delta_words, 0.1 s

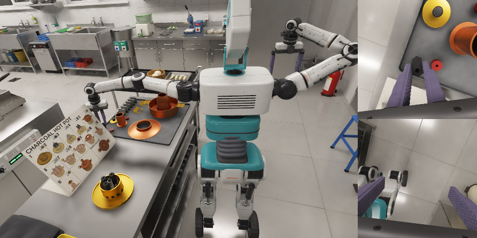R 564 530 1171, 0 100 0, 99 0 -10, 128. L -571 790 1147, 0 100 0, 98 0 21, 22. Base. Camera 859, -5 57 82, 100 8 0

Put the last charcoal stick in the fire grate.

R right 0 L up 32 close 22 B500500500
